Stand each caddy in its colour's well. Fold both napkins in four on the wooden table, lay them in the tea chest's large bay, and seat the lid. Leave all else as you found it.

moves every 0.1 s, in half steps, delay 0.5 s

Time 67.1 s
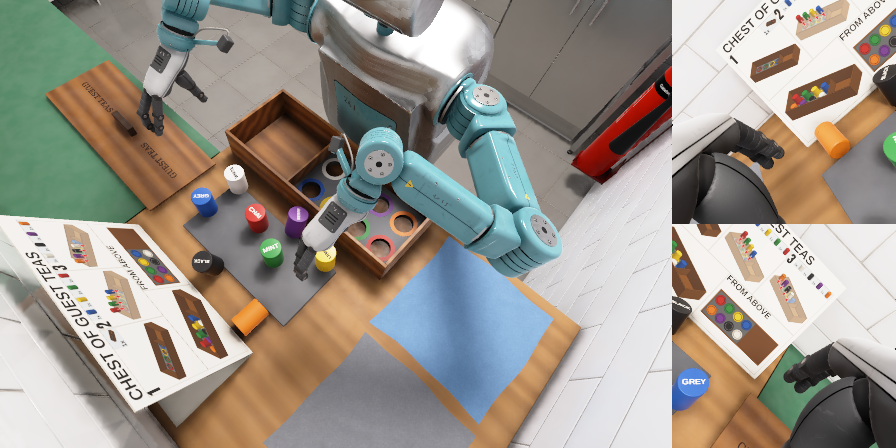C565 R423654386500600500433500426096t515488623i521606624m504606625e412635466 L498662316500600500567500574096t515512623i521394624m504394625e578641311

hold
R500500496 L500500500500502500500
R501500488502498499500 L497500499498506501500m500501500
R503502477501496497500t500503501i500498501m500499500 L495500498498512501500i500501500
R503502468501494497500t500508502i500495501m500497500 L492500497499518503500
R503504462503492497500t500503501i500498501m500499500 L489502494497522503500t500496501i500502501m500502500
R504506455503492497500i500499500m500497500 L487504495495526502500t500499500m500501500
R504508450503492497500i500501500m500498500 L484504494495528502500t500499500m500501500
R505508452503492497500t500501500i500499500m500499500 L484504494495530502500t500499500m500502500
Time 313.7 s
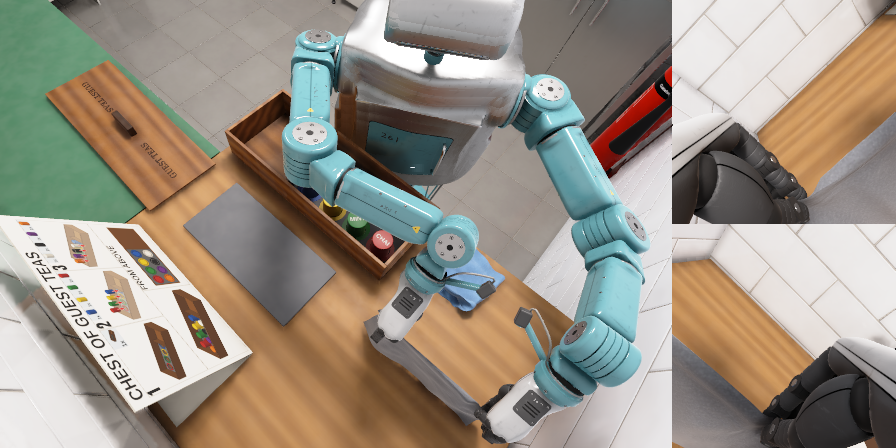C565 R528674281494600493433491426000t515539625i522551626m505550625e491635349 L566674247494600494567509574000t516463624i521451625m504454625e627653320

R503514503 L502514504
R505520507 L504522505498500501500
R509526511499500503500 L508526508497500503500
R514528516495500504500 L515526515495500504500e539518514
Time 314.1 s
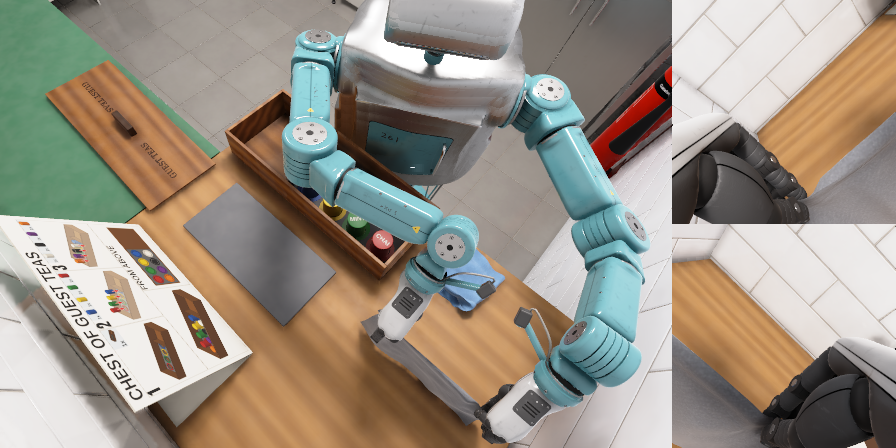C565 R528674281494600494433491426000t515539625i522551626m505550625e491635349 L566674247494600494567509574000t516463624i521451625m504454625e627653320

R520526522493500505500 L520526522495500504500
R525522526493502505500 L525524526493500505500
R525524528494502507500 L525524528494500507500
R525524526494500507500 L525524526494500507500
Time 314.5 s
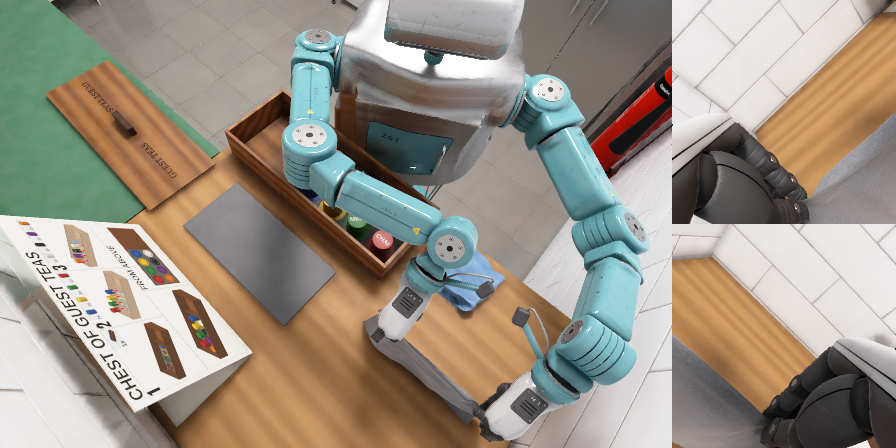C565 R529677282493600493433491426000t515539625i522551626m505550625e491637349 L566677248494600493567510574000t516463624i521451625m504454625e630656321

R522526525495500504500 L524526524495500504500
R521528523497500503500 L521528523497500503500
R520530522497500503500 L520530522497502503500
R520530522497500503500e515510500 L520530522497500503500
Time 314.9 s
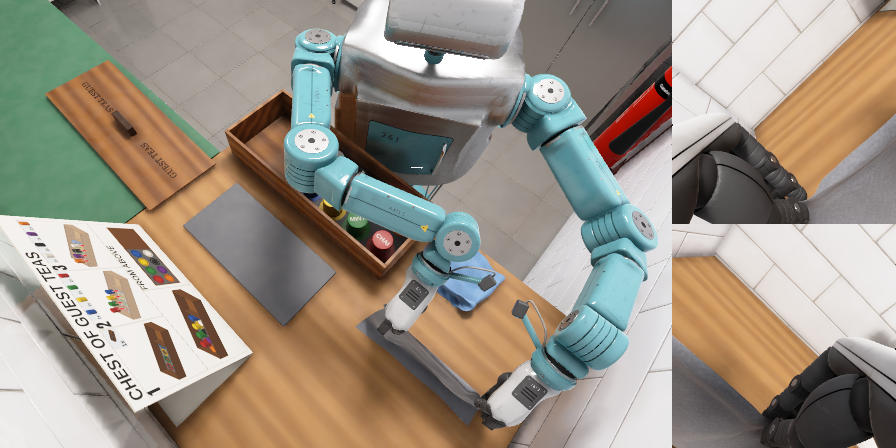C565 R533682287490599489433485427000t515539625i522551626m505550625e493639348 L570683253490599488566515573000t516463624i521451625m504454625e641661326

R521532523497500503500 L520530522497500503500
R519530524495500504500 L520530522495500504500
R519530522 L520532522495500504500
R520530522497500503500 L521530523497500503500
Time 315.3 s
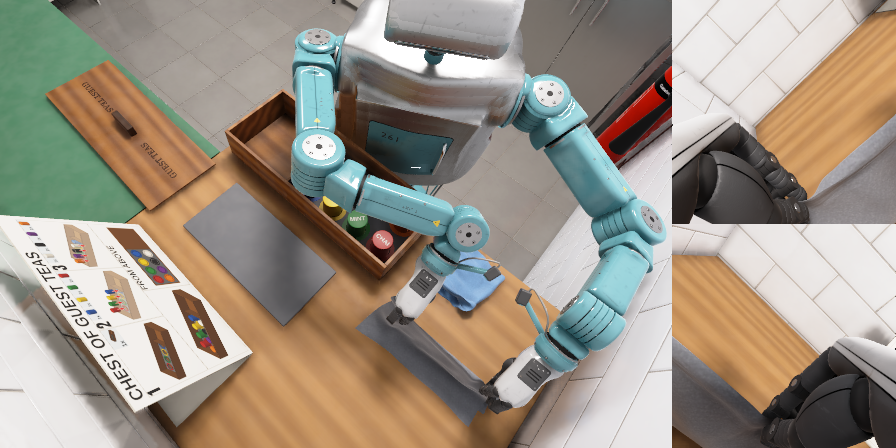C565 R538688292486598486434480428000t515539625i522551626m505550625e496643348 L575688258487598485566520573000t515463624i521451625m504454625e649665331

R520530522495500504500e518536501 L521530523497500503500
R521530523495500504500 L520530522495500504500
R519530522497500503500 L520530522
R518526521497500503500 L519524518497500503500
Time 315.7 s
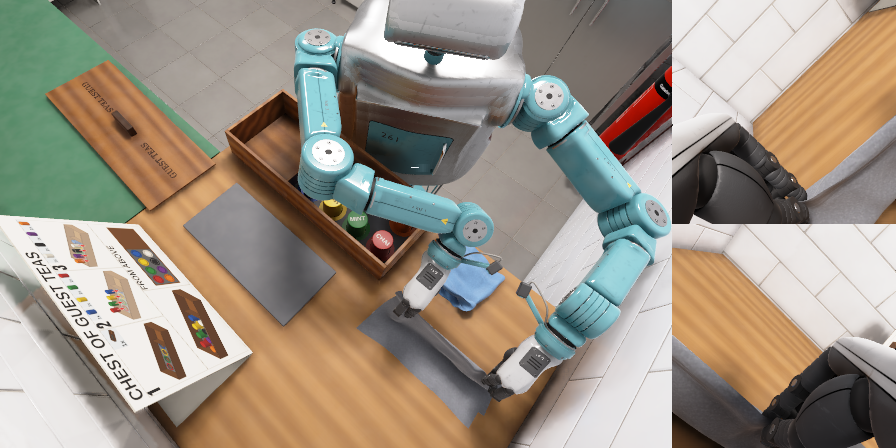C565 R542695297484597483435476428000t515539625i522551626m505550625e499646348 L579695263484597482565524572000t515463624i521451625m504454625e656668337

R516520517497500503500e515524504 L515520515497500503500
R509514511e511526504 L509516511
R506510508498500501500e505522502 L508510508498500501500
L504506505
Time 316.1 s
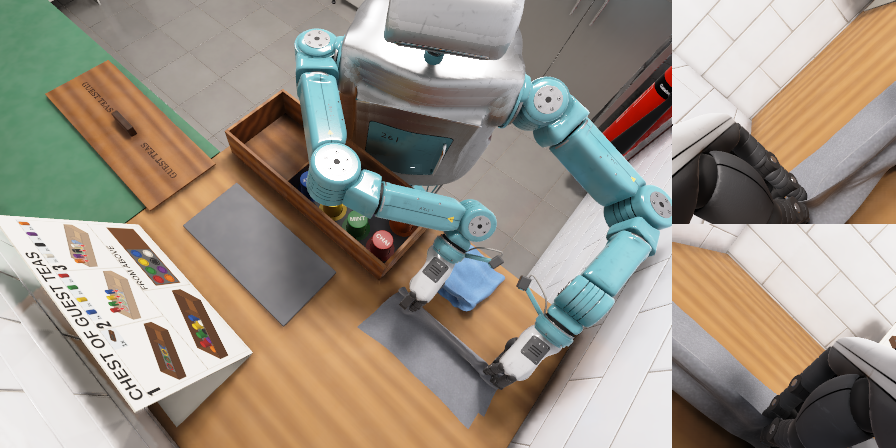C565 R547701301481596480435472429000t515539625i522551626m505550625e503652348 L584701267481596479564528571000t515463624i521451625m504454625e662669343

hold
hold
hold
R500498500501498502500 L503494501
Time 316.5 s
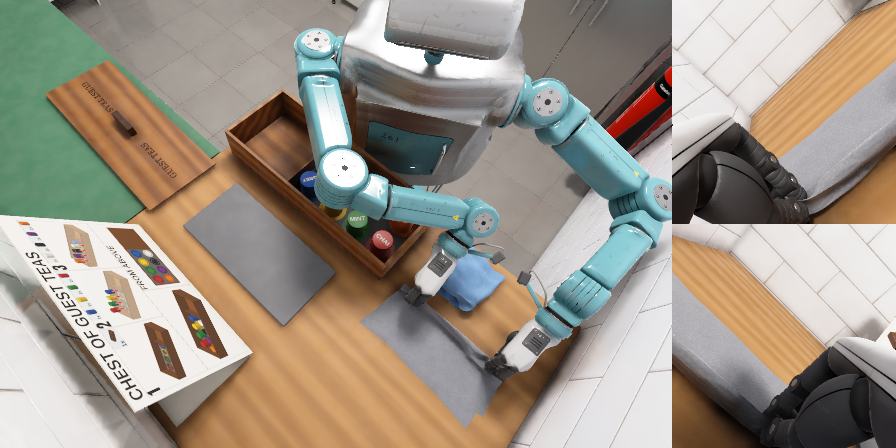C565 R549705304479595478436470430000t515539625i522551626m505550625e506657349 L586705270480595478564530571000t515463624i521451625m504454625e665669347

R503496501 L504490505501498502500
R504494505501496502500 L508488509501494502500
R505494507501494502500 L512490512503494501500
R505496507501492502500 L510494513503494501500
R504500505501494502500 L512500512501494502500
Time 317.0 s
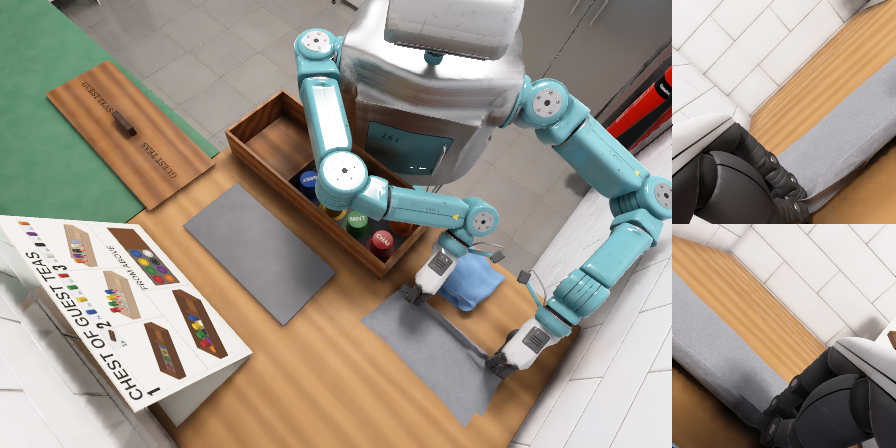C565 R550705305479595478436469430000t515539625i522551626m505550625e506657349 L587705271479595477564531571000t515463624i521451625m504454625e666669347

R504504505501494502500 L513506514501496502500
R505506507 L511510515501496502500
R504506505500498500500 L509508511
R503506503500498500500e499512503 L508508508
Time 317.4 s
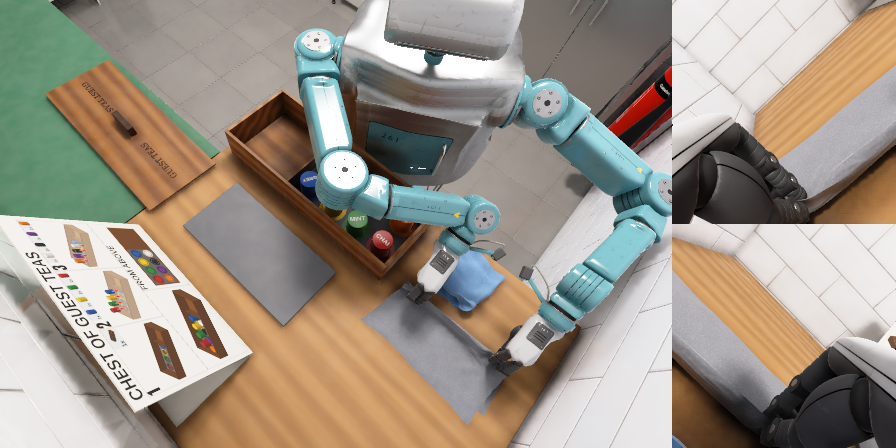C565 R551704305479595477439469427000t514539625i522550626m505550625e505656349 L589703273479595477561531573000t515463624i522451625m504454625e668667349

hold
hold
hold
R500492500502500499500 L499494498502500499500
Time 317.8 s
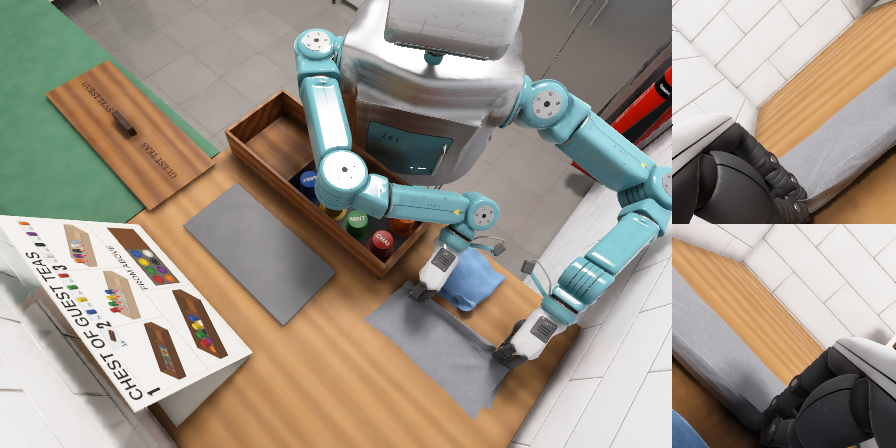C565 R552705307479595477442469425000t514539625i522550626m505550625e506657349 L591704276479595477558531575000t515463624i522451625m504454625e670666352

R498482501501502497500 L499484498503500497500
R498472501503504497500e497474497 L497472499503502497500
R498464501505504496500e497464497 L497464499504504494500
R500454500506504493500e494460496 L498454496506504493500
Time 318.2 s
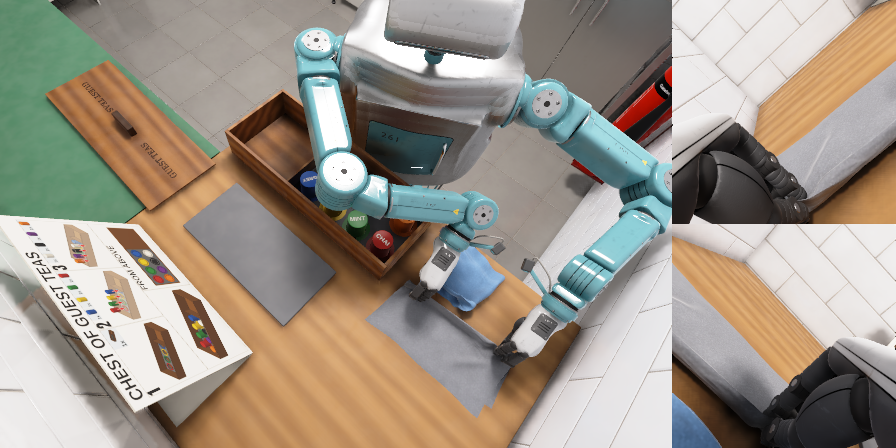C565 R552705307479595477443469424000t514539625i522550626m505550625e505658349 L592705276479595477558531575000t515463624i522451625m504454625e671666353

R499450498507504490500e492460497 L498450495508504492500
R499448498509504492500e491460500 L495448493509504490500
R500446500511504491500e492456501 L495446493510504489500
R501446502512504488500e495450502 L495446493512504488500
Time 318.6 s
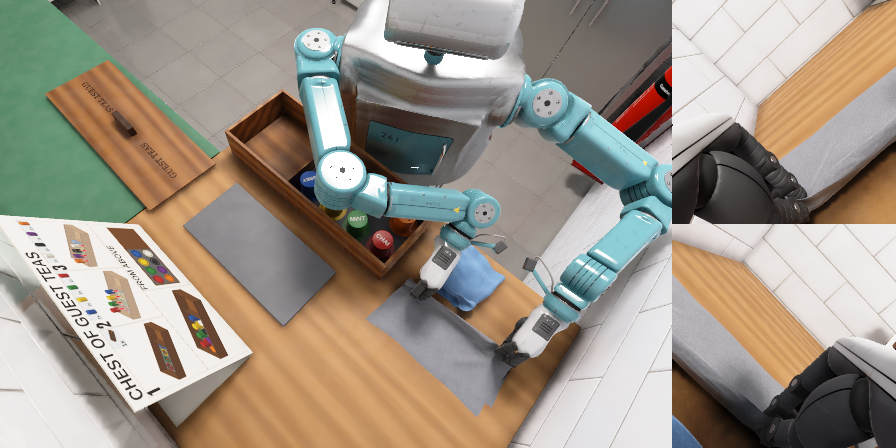C565 R552701307480596479441471425000t514539625i522550626m505550625e505653349 L591701276481596479559528575000t515463624i522451625m504454625e670665351

R501446502512506488500e493448505 L495446493512504488500
R501446502514504487500e496448506 L493448494514504487500
R501450502514502487500e488454507 L493452494514502487500
R497460499514502487500e490462507 L494462492512502488500
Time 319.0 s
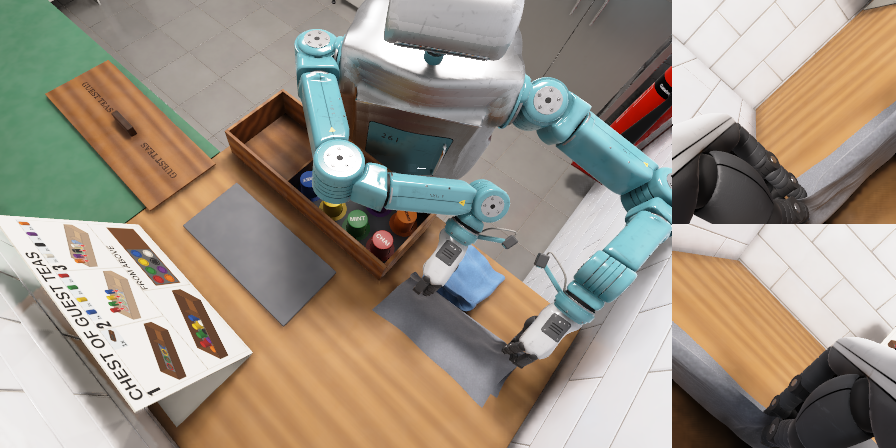C565 R552690307486598485437480425000t514539625i522551626m505550625e503645348 L591690275487598485563520575000t515463624i522451625m504454625e666662345

R497472497512500488500e491474504 L495472493512500488500
R498480496509500492500e491482504 L497482497509500492500
R499488498506500493500e495486502 L497488499508500492500
R499494498503500497500
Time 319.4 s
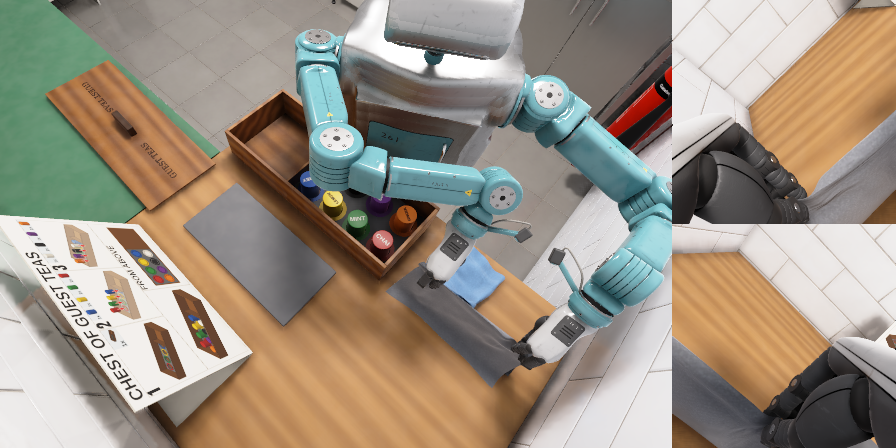C565 R553679308495600495433493426000t514539625i522551626m505550625e502634350 L590679275495600495567507574000t515463624i522451625m504454625e658658337

R498498501502500499500
hold
hold
hold
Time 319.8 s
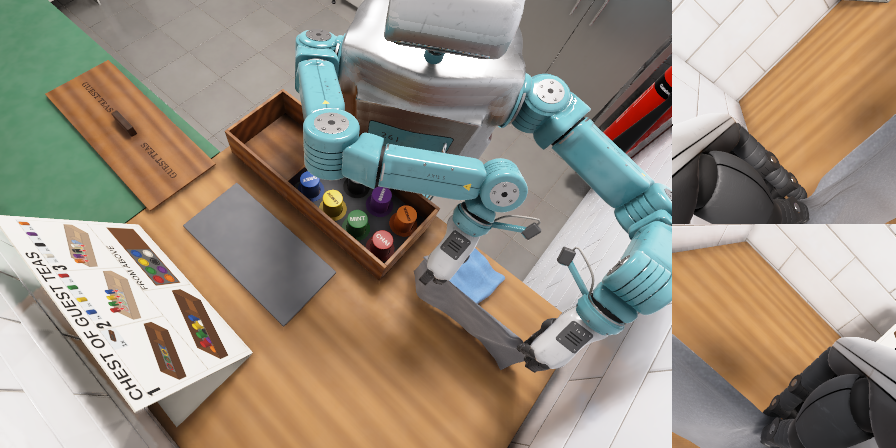C565 R552673308502600503433504426000t514539625i522551626m505550625e500629351 L589674274503600503567496574000t515463624i522451625m504454625e653655332

hold
R499508498501500497500 L499506498502500499500
R498514496503500497500e496498500 L498514496504500498500
R495522493505500496500e492494501 L495522493505502496500
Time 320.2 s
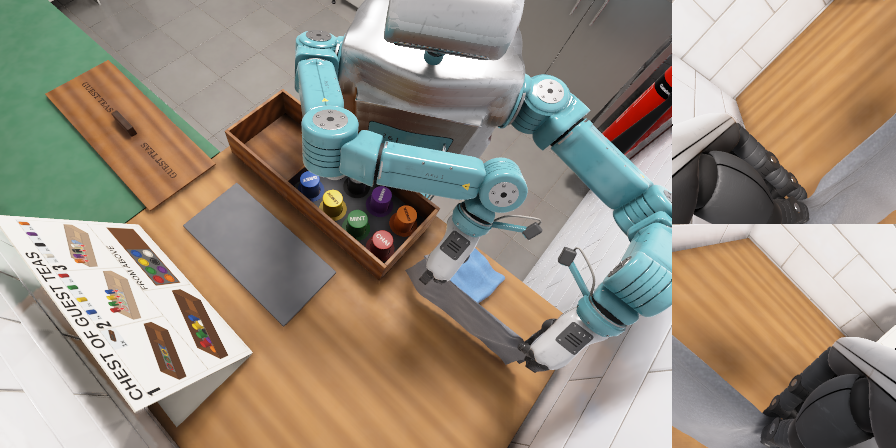C565 R552673308503600504433505426000t514539625i522551626m505550625e500629351 L589673274504600504567494574000t515463624i522451625m504454625e652655332

R492526491507500495500e490504498 L492526491505502496500
R486528484506500493500e484516494 L485526485507500495500
R482528479508500492500e480520494 L481528478508500492500
R475526474507500495500e481516495 L477524473506500493500
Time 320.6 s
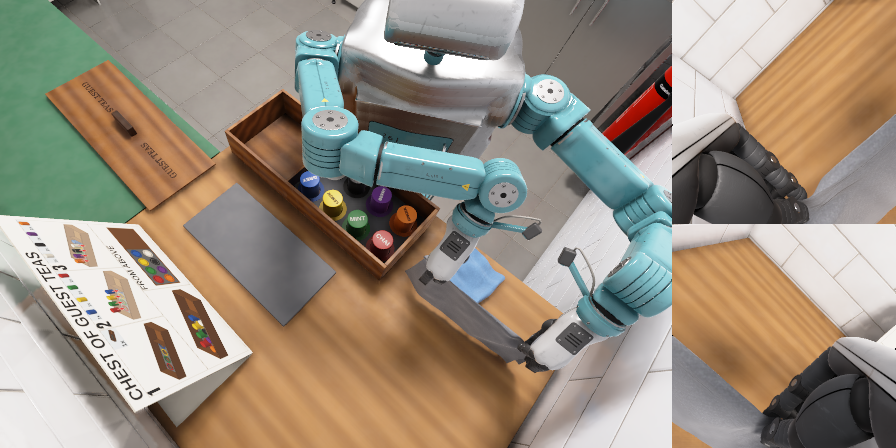C565 R552674307504600505433506426000t514539625i522551626m505550625e499629351 L589674274504600505567493574000t515463624i522451625m504454625e652655331

R473524475507500495500 L475524474506500493500
R475526474507500495500 L475524474505500496500
R477528473504502494500 L478528475505500496500
R479528477505500496500 L479530477503500497500
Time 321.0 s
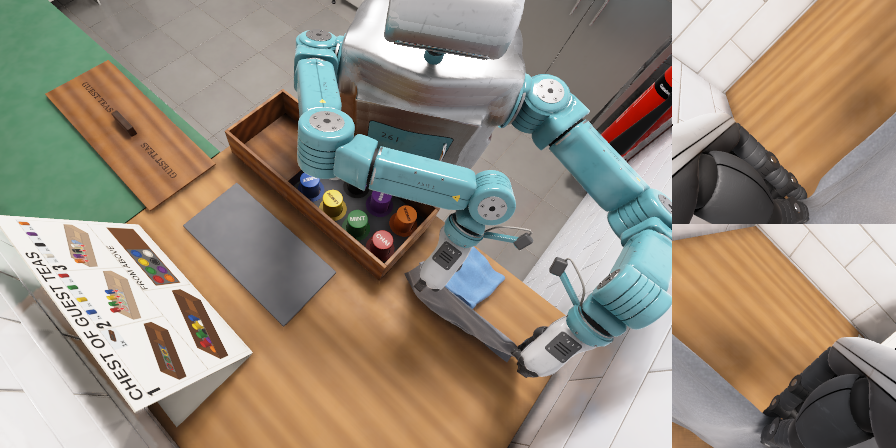C565 R550679305508599509433512426000t514539625i522551626m505550625e496631350 L587680271508599510567488573000t515463624i522451625m504454625e647656328

R480528478503500497500 L480530478503500497500
R480530478503500497500 L480530478503500497500
R479532477503500497500 L479530477503500497500
R480532478503500497500 L481530476503500497500
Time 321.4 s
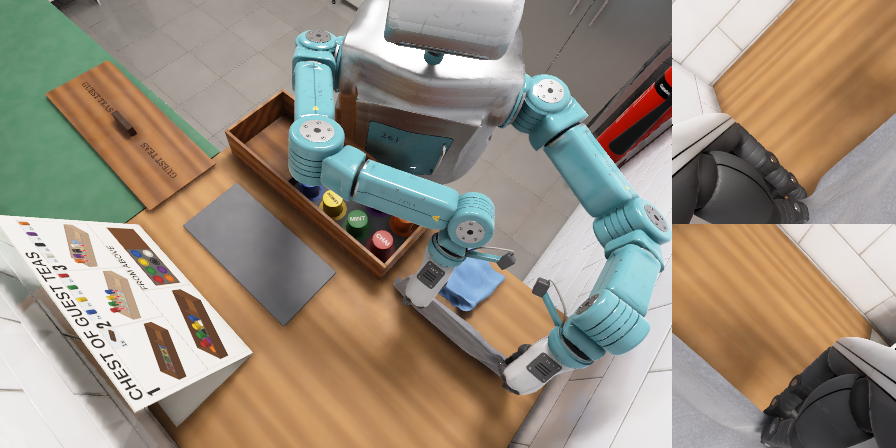C565 R545685299512598514434518427000t514539625i522551626m505550625e493635349 L582685266512598514566482573000t515463624i522451625m504454625e639657324

R480530478503500497500 L481530478503500497500
R480530478505500496500 L480530478503500497500
R479530477505500496500 L480530478505500496500
R479530477505500496500 L479528477505500496500
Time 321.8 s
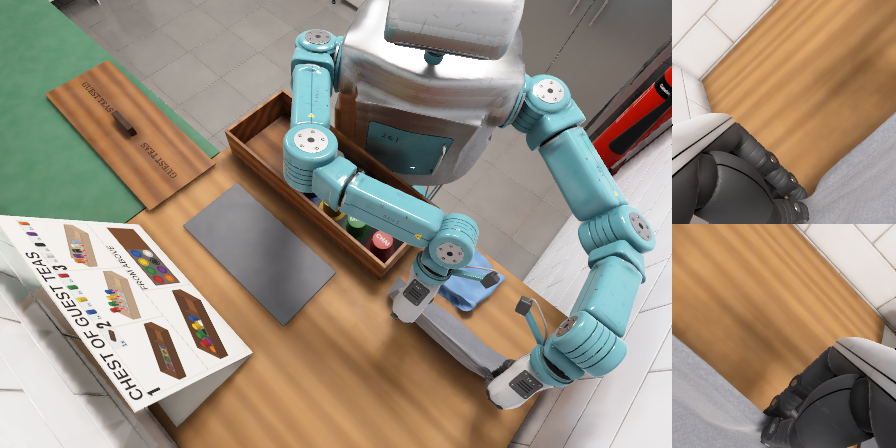C565 R541691295515598516434522428000t514540625i522551626m505550625e490640348 L578691261515598516566478572000t515463624i522451625m504454625e631658322

R480528478503500497500 L479528477503500497500
R483524481503500497500 L482524479503500497500
R485520485 L486520484
R491516489501500497500 L491516489501500497500
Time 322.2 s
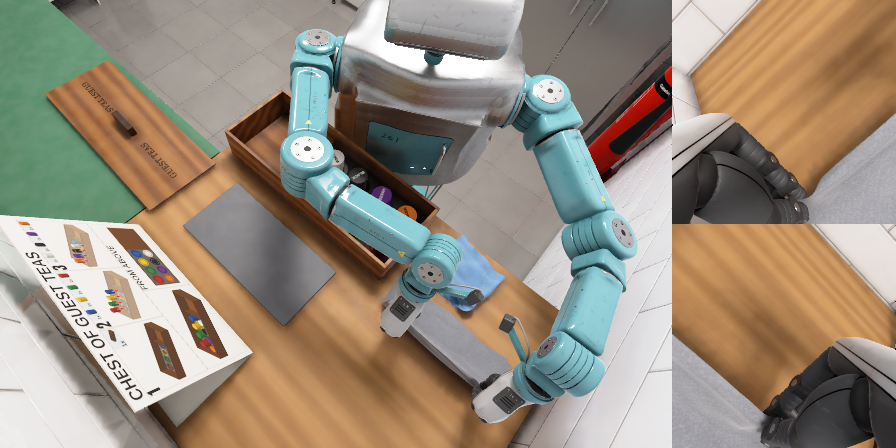C565 R537698290518596519435526429000t514540625i522551626m504550625e489644348 L574698256517597519565474571000t515463624i522451625m504454625e622659320

R494512492 L495512493
hold
L499500498
hold
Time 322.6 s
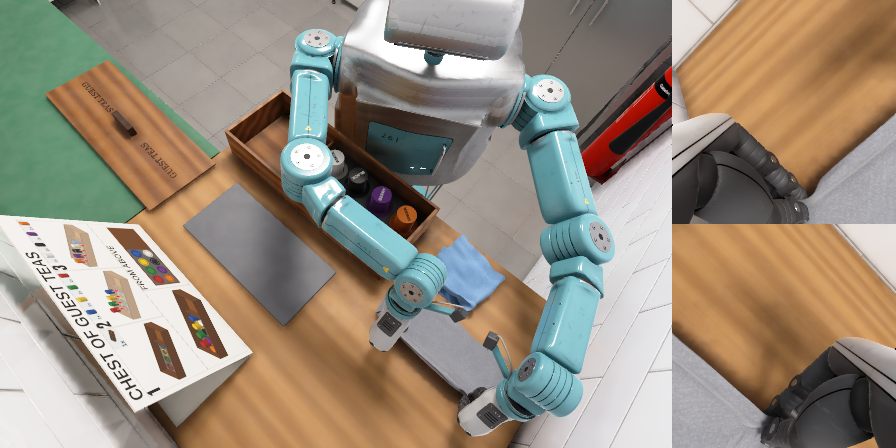C565 R533703286520595522436530429000t514540625i522551626m504550625e490648348 L570703252519596522564470570000t515463624i522451625m504454625e611658318

hold
Rt506541477i495472484 Lt505461479m502512492
Rt504533484i496478489m500490494 L500500500502500499500t503468486i497520490m501508495
R497500499502500499500t502512495i498497498m500501498 Lt501488496i499503498m500495499
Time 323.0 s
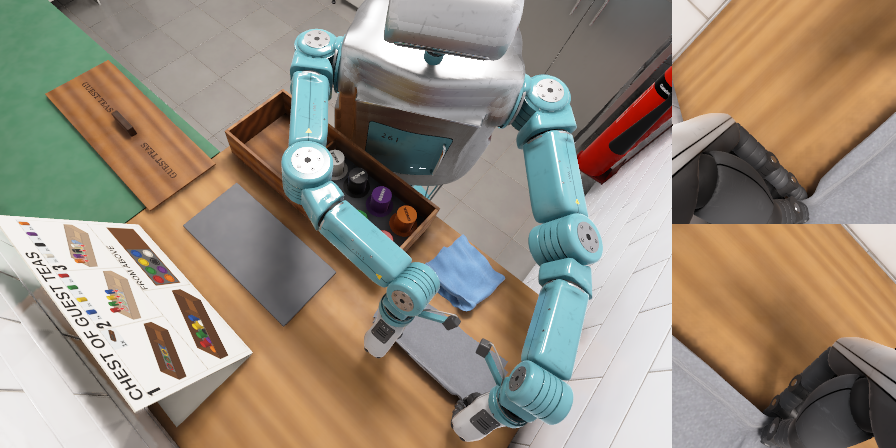C565 R532705284521595522436531430000t514540625i522551626m504550625e490649348 L569705251520595523564470570000t515463624i522451625m504454625e608657318

Rt501503499i499501499m500502500 Lt500496500i500497500m500493500
R500500500t501495499i499508499m502508500 L500500500t499504500i500488501m499488500
R502498499501500502500t501498500i500503499m501504501 Lt499501500i499495499m500494500
Rt501492500i499508499m501508500 Lt499507500i499491499m500491500
R500500500t500492500i500508500m500507500 L499502498t500507500i500494499m500493500
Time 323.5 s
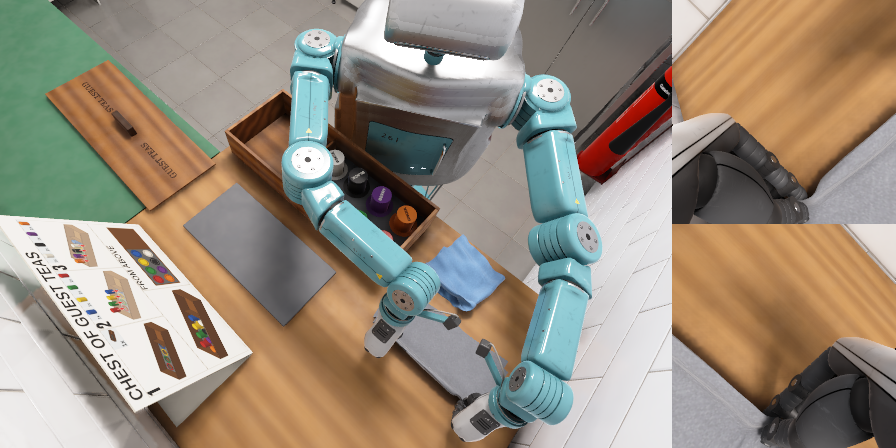C565 R532705284521595522436531429000t514540625i522551626m503550625e490649348 L568705251521595523564469570000t516462624i522450625m505453625e607657318

Ri500506501 Li500495500m500495500
Rt500497500
Lt500501500
hold
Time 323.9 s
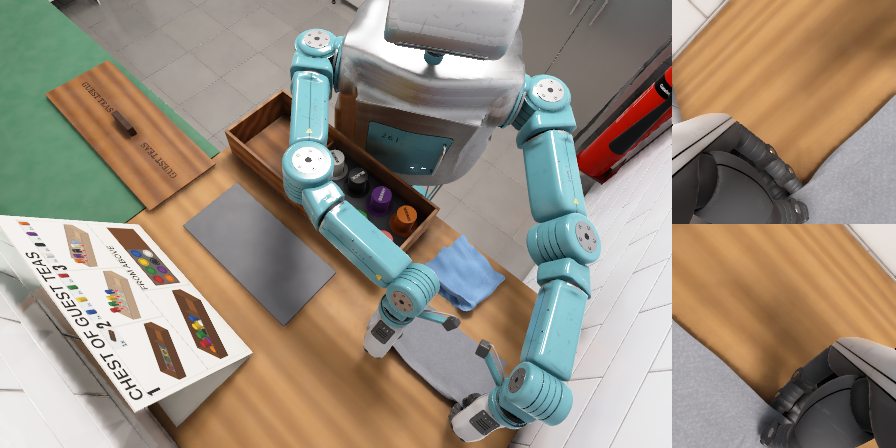C565 R531705284521595523436531430004t515538624i521557625m504557625e491649347 L568705251521595523564469570006t515463624i521442625m504442625e607657318

hold
R497496497498500501500t500499500i500501500m500501500 L497496497496500502500t500501500i500499500m500499500
R493492494495500504500t500498500i500502500m500502500 L492490492495500502500t500503500i500497500m500497500
R492484491491500508500t500497500i500503500m500503500 L492486491492500506500
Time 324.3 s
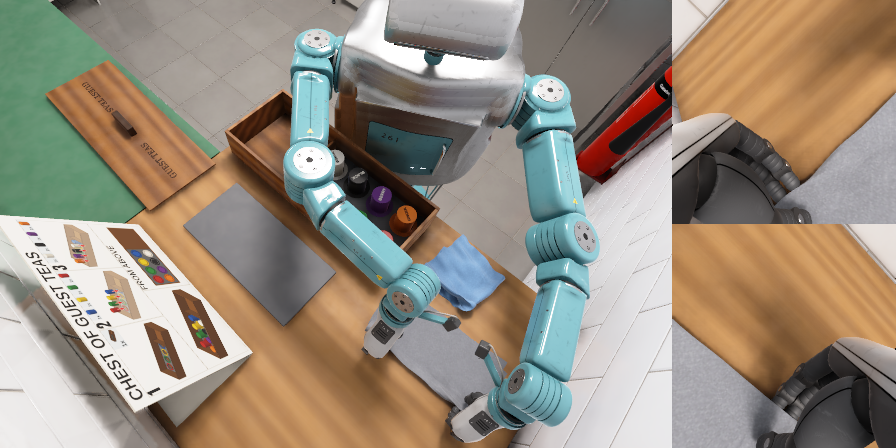C565 R531705284520595523436531430018t515530624i521563626m504563625e491649348 L568705251521595523564469570018t515470624i521437625m504436625e607657318

R492478491487500510500 L492480491489500509500t500503500m500497500
R495470493483496512500t500495500i500504500m500505500 L497472497486502513500t500504500i500497500m500496500e549504502
R497462497482490514500t500498500i500502500m500502500 L500464504485504515500t500503500m500498500
R500460500483486512500t500495500i500505500m500505500 L502462510485504515500t500505500i500495500m500496500
R503464503487484510500t500498500i500502500m500501500 L505464511489506514500t500502500i500497500m500498500
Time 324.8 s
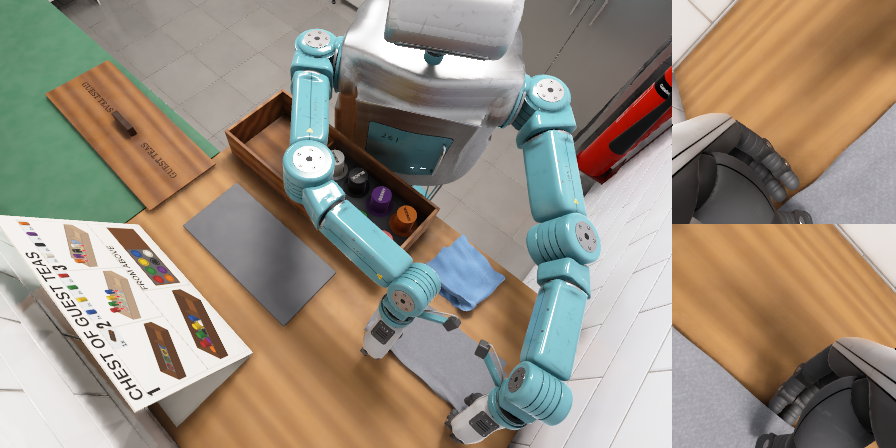C565 R530704283518596520435527429021t515529624i521565626m504565625e490648348 L567704249519596520565473571023t515472624i521434625m504434625e608657318

R505468507490482507500t500494500i500505500m500505500 L507466516491508510500t500505500i500495500m500495500
R509470511492480506500t500498500i500501500m500501500 L512470523492510508500t500502500i500498500m500498500
R519474518492478506500t500495500i500505500m500505500 L519474533494514507500t500505500i500496500m500495500
R522476521493476505500t500498500i500502500m500502500 L526476539494516507500t501502500i500498500m500498500
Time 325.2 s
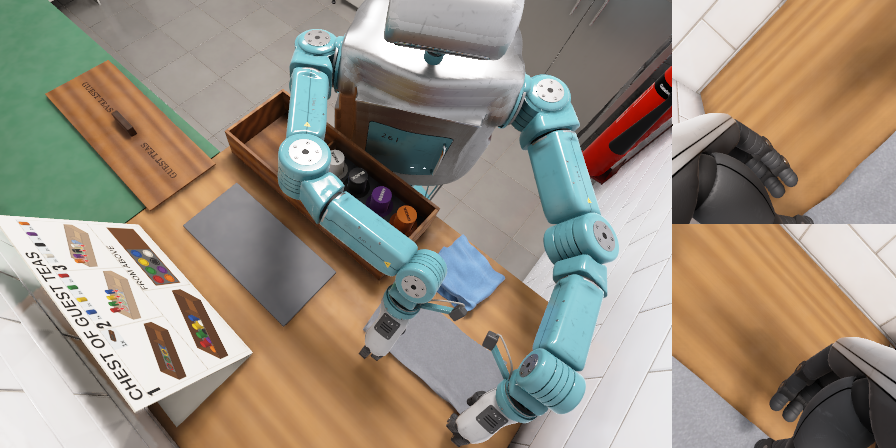C565 R529696282508599508438512422029t515525624i521569626m504569625e487643348 L566697249509599509568488572030t515476624i521431625m504431625e619658319

R523482523497476503500t500496500i500504500m500504500 L526480539495514504500t501504500i500496500m500496500
R520486520498480501500t500498500i500501500m500501500 L524486535499512503500i500498500m500498500
R515492515500486500500t500497500i500502500m500503500 L518490527501510502500i500498500m500498500
R512496512500490500500 L513494520500508500500
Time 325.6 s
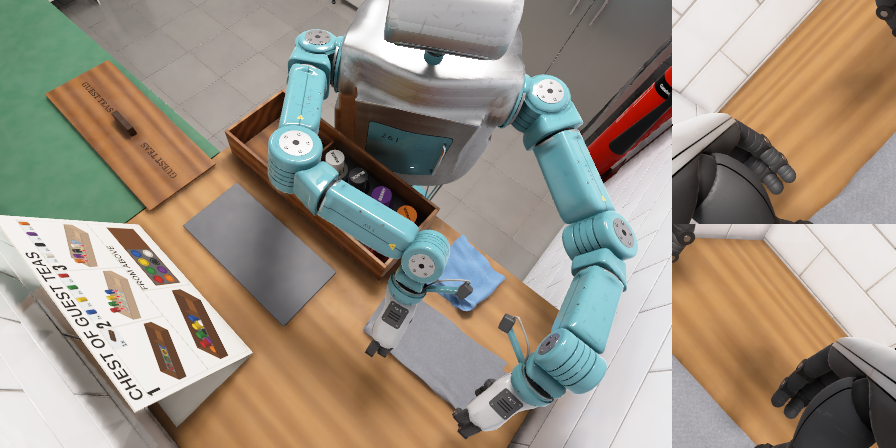C565 R531690284502600502450503414037t515521624i521573626m504573625e484639349 L568690254503600502574497567038t515479624i521427625m504427625e629660321

R508498508500494500500 Lt500501500
L502500504
hold
hold
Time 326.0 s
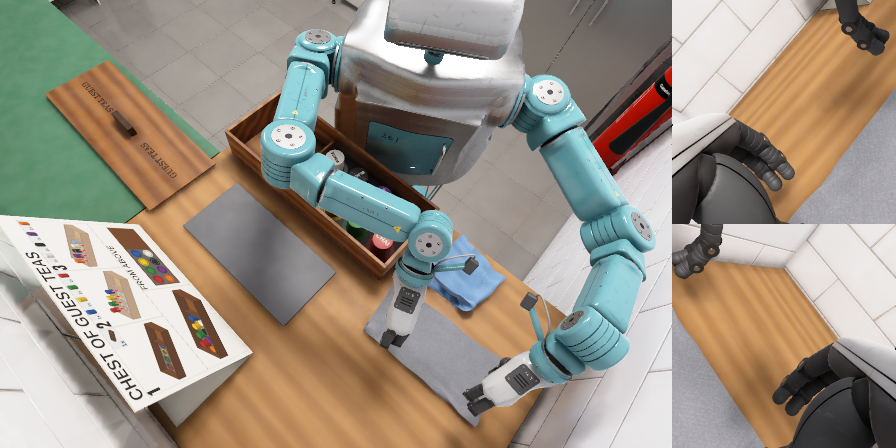C565 R535687288500600500463500407043t515518624i521576626m504576625e481637349 L573687261500600499580500560045t515483624i521423625m504423625e639661325

R497500497500496500500 L500500504501504502500
R495500493500492500500 L496500511501510502500
R492502491500486500500 L494502516500516500500
R490502487500482500500 L493502523502520499500
R489502485500476500500 L492502527502524499500
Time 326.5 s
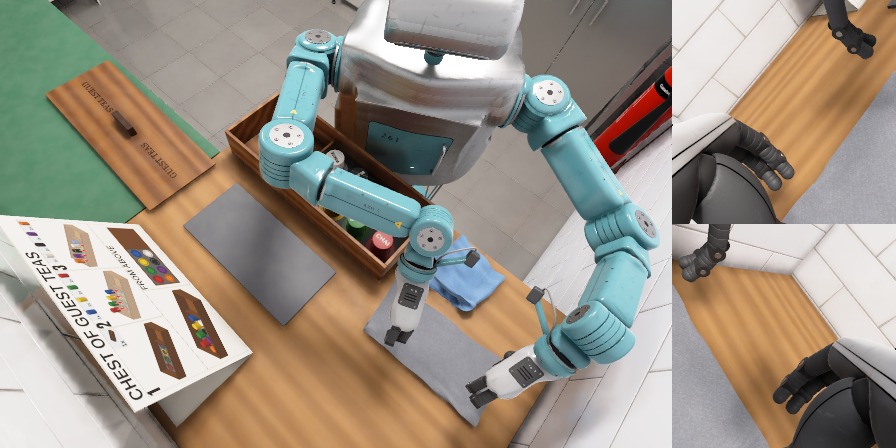C565 R536686289500600500465500406046t515516624i521577626m504578625e481637349 L574686263501600499581500558046t515484624i521423625m504423625e640661325

R488502483500474500500 L491502530500526500500e505498502
R488504483500472500500 L491504530501528502500
R489504485500472500500 L491504528501528502500
R492504486500474500500 L492506527502530499500
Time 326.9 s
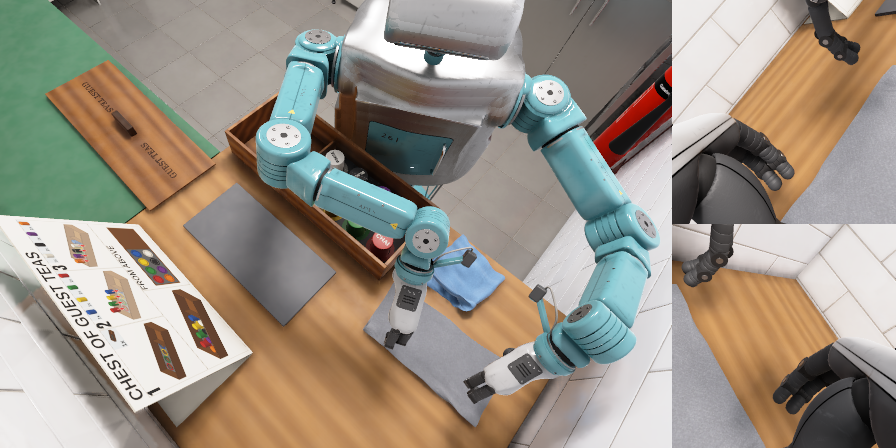C565 R535687287500600500472500404046t515516624i521577626m504578625e478637350 L573687265500600500586500551046t515484624i521423625m504423625e640662326

R494504487500474500500 L492506527502530499500
R498506490500472500500 L493506525500528500500
R501506493500472500500 L495506524500528500500
R504506494499472498500 L497506523500528500500
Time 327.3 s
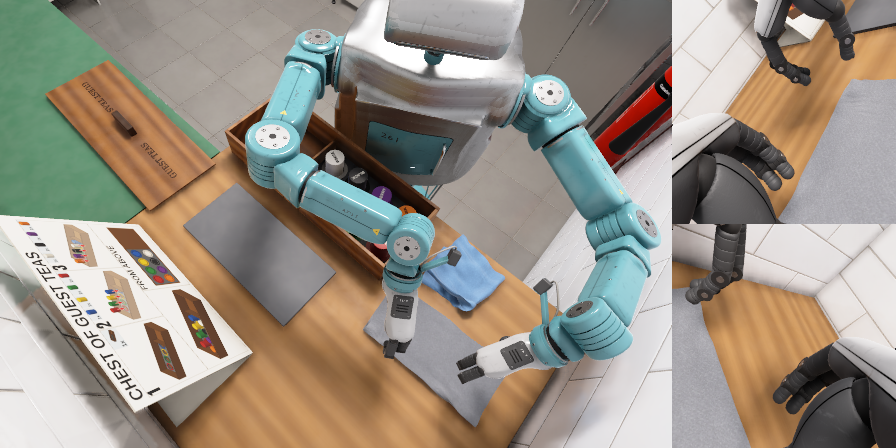C565 R532687284500600500492500400046t515516624i521577626m504578625e473639351 L572687271500600500594500534046t515484624i521423625m504423625e641662326

R506506493499472498500 L497508523500528500500
R508506492500472500500 L499508522502530499500
R511506491500472500500 L499508522502530499500
R514508487500472500500 L499508522500528500500
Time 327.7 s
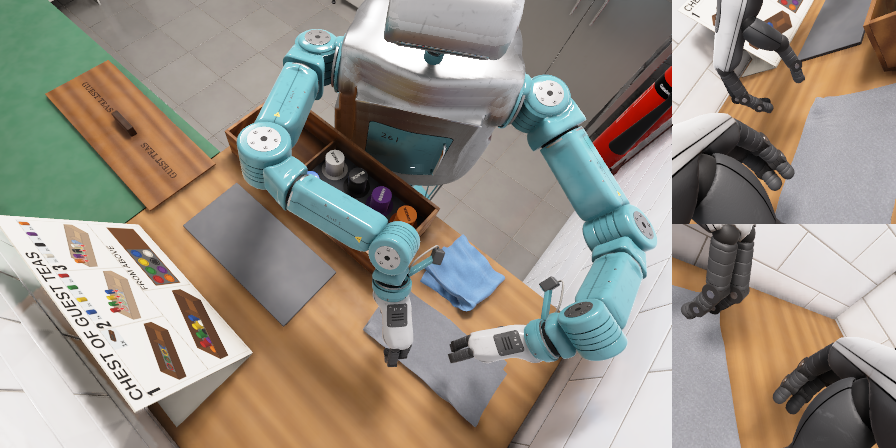C565 R532688282499600500512500401046t515516624i521577626m504578625e471642351 L570688277500600500599500513046t515484624i521423625m504423625e640663326

R516510486500472500500 L498510521500528500500
R518512486500472500500 L499512518500528500500
R519512483499474498500 L498512516500528500500
R521514482500474500500 L496512515500528500500
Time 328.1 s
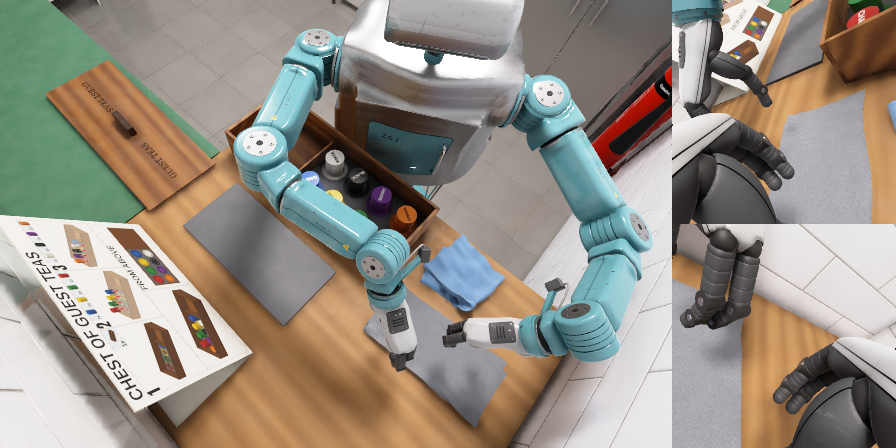C565 R533689280500600500532500405046t515516624i521577626m504578625e470645351 L570690282500600501600500491046t515484624i521423625m504423625e638664325

R522514481500474500500 L494514511500530500500
R525518482500472500500 L490518507500532500500
R533522485500472500500 L483522501502532499500
R545530493498474501500 L478528494502530499500
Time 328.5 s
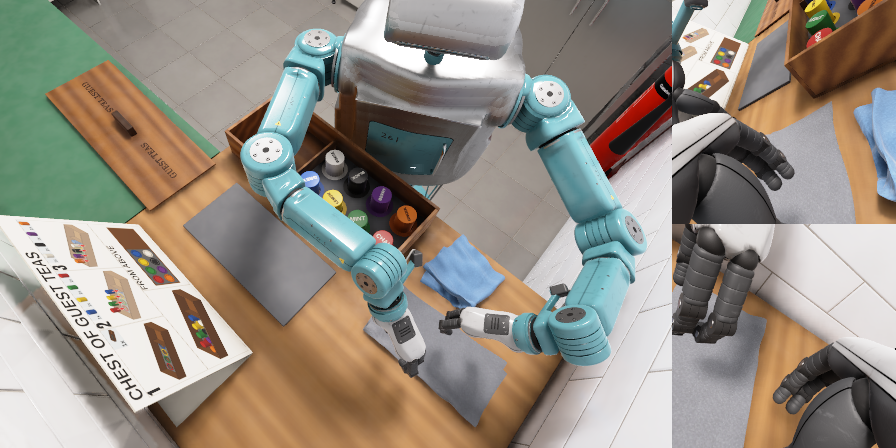C565 R536692277500600500551500414046t515516624i521577626m504578625e475648350 L569692286500600500595500470046t515484624i521423625m504423625e636666325

R550536500498478501500 L479532492500528500500
R536538502500486500500 L486534493497518499500
R517534504500494500500 L493534494e488504499
R505528502 L497532497500500500500
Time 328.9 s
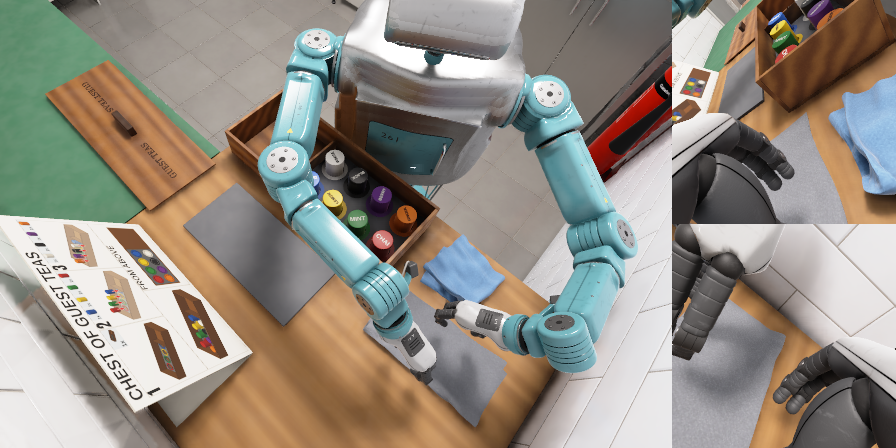C565 R542695273500600501567501426046t515516624i521577626m504578625e485652348 L568696288500600500586500449046t515484624i521423625m504423625e630667323

R500522500 L497524499
R500514500 L500514500
hold
hold
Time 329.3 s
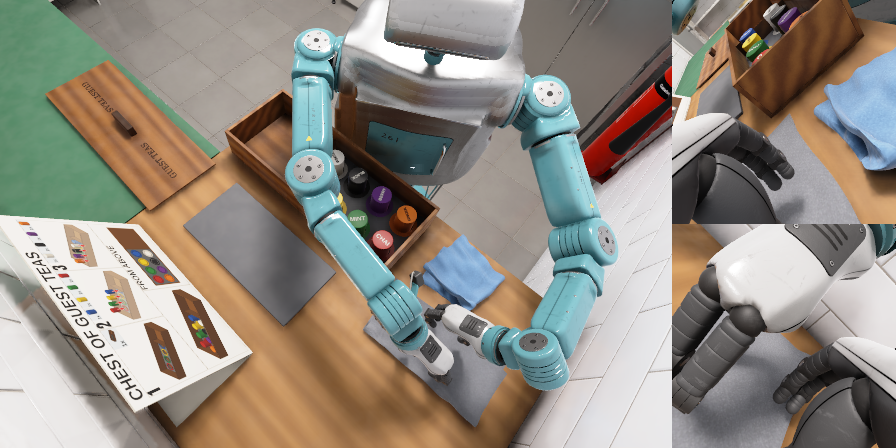C565 R550703273500600501577501436046t515516624i521577626m504578625e494656348 L564702287501600500577500436046t515484624i521423625m504423625e623667322

hold
L500502500
R500504500 L500504500
R500506500 L500506500
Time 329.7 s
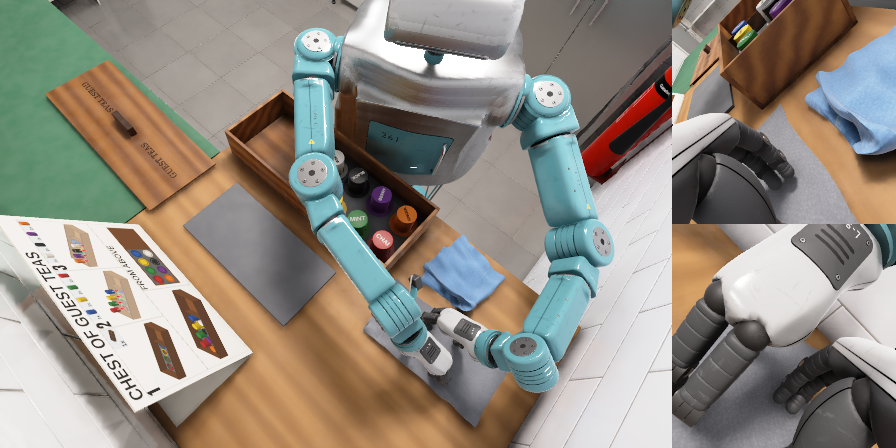C565 R550707273499600500577501436046t515516624i521577626m504578625e494658348 L564707287500600501577500436046t515484624i521423625m504423625e623669322

R500506500 L500506500
R500506500 L500508500
R500506500 L500508500
R500508500 L500508500
Ri500501499
